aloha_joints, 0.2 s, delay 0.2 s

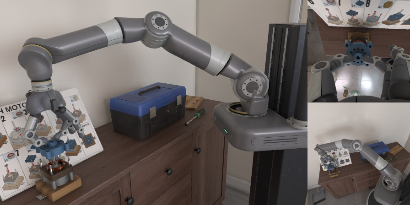R joints 11 55 43 58 -63 93 133, 756 107 178, 0 -1 -100, -71 -70 1, 23, tips 0 -26 159, 30 94 176, 0 20 160, -30 95 176. Torso joints 724. Base. Camera 473 915 555, -7 -95 -31, -100 8 -3
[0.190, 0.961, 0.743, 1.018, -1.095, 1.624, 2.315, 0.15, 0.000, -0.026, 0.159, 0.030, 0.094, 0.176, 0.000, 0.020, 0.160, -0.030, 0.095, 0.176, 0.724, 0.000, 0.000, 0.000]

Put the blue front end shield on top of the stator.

[0.196, 0.979, 0.737, 1.045, -1.085, 1.573, 2.346, 0.05, 0.000, -0.015, 0.153, 0.030, 0.094, 0.177, 0.000, 0.004, 0.152, -0.030, 0.094, 0.176, 0.724, 0.000, 0.000, 0.000]
